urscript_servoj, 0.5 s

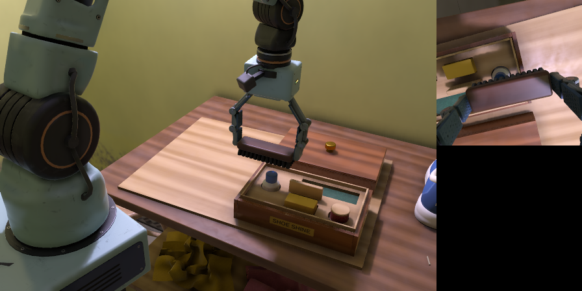R joints -8 24 -15 114 9 43 -30, 460 -31 147, -1 1 -100, -30 95 1, 119. Torso joints 330. Base. Camera -156 -484 592, 62 60 -50, 69 -72 0
servoj([-0.1380, 0.4128, -0.2538, 1.9980, 0.1531, 0.7583, -0.5161])
rq_move(35)
set_torso([0.330])
set_base([0.000, 0.000, 0.0000])

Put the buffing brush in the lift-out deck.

servoj([0.0368, 0.5950, -0.2836, 1.7374, 0.2102, 0.8412, -0.7147])
rq_move(53)
set_torso([0.329])
